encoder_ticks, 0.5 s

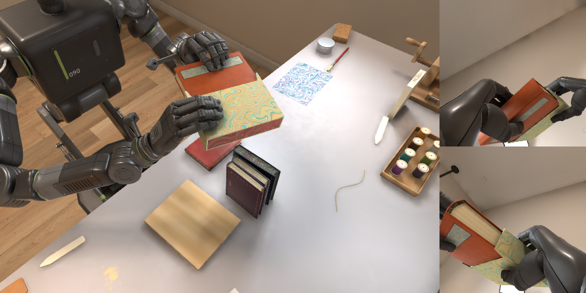R joints 76 28 -62 85 -121 -20 -159, 630 27 1156, 50 86 -4, 13 -4 99, 33, tips 15 20 124, 21 67 126, 5 68 125, -12 69 122, -27 69 109. L joints 41 15 -18 129 -2 -38 22, 546 107 1165, 95 -27 -13, -11 9 -99, 28, tips 16 -23 124, 21 -66 126, 4 -66 125, -12 -64 122, -27 -62 110. Torso joints 212. Camera 936 -276 1608, -42 44 -80, 73 69 0
2911,2362,1341,3019,676,1821,235,33,15,20,124,21,67,126,5,68,125,-12,69,122,-27,69,109,2517,2219,1846,3515,2022,1617,2303,28,16,-23,124,21,-66,126,4,-66,125,-12,-64,122,-27,-62,110,212

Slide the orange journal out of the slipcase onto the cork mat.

2903,2359,1352,3019,682,1825,227,18,21,62,108,20,48,119,4,60,122,-12,63,121,-28,66,108,2510,2226,1853,3535,2027,1604,2304,13,17,-55,114,20,-48,120,4,-58,123,-12,-58,120,-27,-61,109,212
